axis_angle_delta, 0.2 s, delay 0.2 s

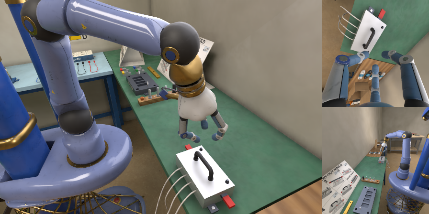R 454 -213 197, 30 10 -95, 91 26 32, 35, tips 0 -26 146, 22 12 146, -22 13 146. Base. Camera 311 -578 532, 7 83 -55, 99 -11 -4

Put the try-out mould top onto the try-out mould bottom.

done
